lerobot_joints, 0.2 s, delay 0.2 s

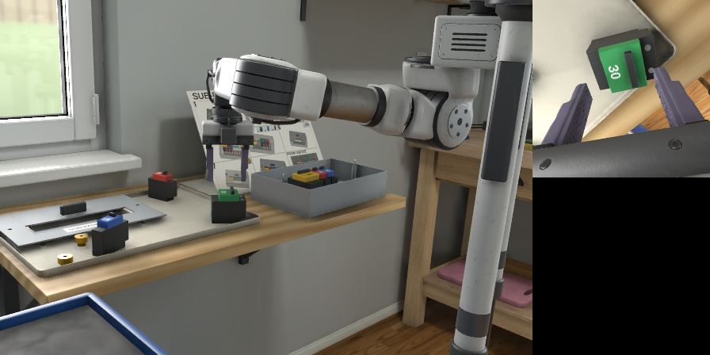R joints -61 99 87 117 81 89 -1, 673 14 109, -1 0 -100, -82 -57 0, 62. Torso joints 639. Base. Camera 58 1036 407, 44 -87 -24, -89 -46 4
{"j1.pos": -60.7, "j2.pos": 98.9, "j3.pos": 87.2, "j4.pos": 116.7, "j5.pos": 80.6, "j6.pos": 88.8, "j7.pos": -0.7, "grip.pos": 56, "t1.pos": 638.7, "forward.pos": 0.0, "left.pos": 0.0, "turn_left.pos": 0.0}

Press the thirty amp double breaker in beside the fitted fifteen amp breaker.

{"j1.pos": -60.1, "j2.pos": 97.9, "j3.pos": 89.1, "j4.pos": 117.2, "j5.pos": 82.3, "j6.pos": 87.6, "j7.pos": -2.0, "grip.pos": 56, "t1.pos": 638.7, "forward.pos": 0.2, "left.pos": -0.1, "turn_left.pos": 0.0}
